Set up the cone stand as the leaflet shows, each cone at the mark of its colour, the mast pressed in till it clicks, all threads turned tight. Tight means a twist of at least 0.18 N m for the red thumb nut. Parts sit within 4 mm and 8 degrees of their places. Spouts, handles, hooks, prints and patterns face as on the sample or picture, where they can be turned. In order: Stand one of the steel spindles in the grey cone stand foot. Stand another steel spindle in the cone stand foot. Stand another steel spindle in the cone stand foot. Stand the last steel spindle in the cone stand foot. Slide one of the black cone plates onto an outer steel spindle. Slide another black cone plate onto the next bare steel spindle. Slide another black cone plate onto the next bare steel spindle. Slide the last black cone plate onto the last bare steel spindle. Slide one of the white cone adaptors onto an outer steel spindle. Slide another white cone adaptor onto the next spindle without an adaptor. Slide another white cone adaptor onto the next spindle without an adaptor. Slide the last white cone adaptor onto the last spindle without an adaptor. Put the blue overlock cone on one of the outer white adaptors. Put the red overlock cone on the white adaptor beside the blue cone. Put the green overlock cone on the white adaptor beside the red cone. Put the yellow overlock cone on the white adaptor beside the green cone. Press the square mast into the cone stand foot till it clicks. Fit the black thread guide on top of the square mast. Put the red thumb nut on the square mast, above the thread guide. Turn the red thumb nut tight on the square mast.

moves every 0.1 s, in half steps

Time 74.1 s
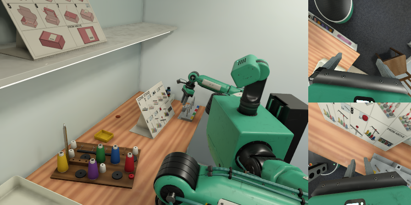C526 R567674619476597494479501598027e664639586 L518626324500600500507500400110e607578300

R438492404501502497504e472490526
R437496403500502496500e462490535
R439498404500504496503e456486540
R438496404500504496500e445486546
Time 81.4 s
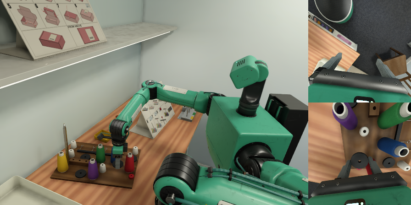C526 R470694473500600499494501600054e506626558 L517626324500600500507500400110e607578300

R518392527e516442528
R522396539
R532404552
R539414564502502499500
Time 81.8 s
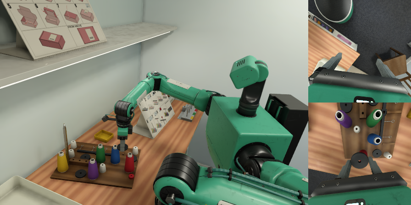C526 R475675480500600499494501600054e511614566 L517626324500600500507500400110e608578300

R545430574
R551446583500502500500
R556464591500502500500
R559478597
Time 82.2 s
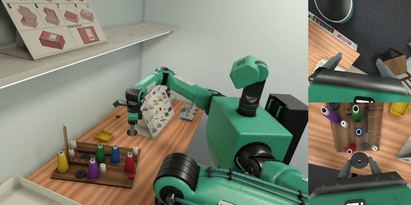C526 R486662499499600500496500600054e524611582 L517626324500600500507500400110e607578300

R559492599502504499500e584506578
R559498599e591510575
R561502598499502498500e601516573
R561504598499502498500
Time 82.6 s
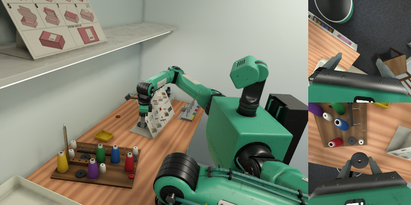C526 R499662520500600499497501600054e543613599 L517626324500600500507500400110e607578300

R561504598
R559504597502502499500
R559504597502504499500
R558502595
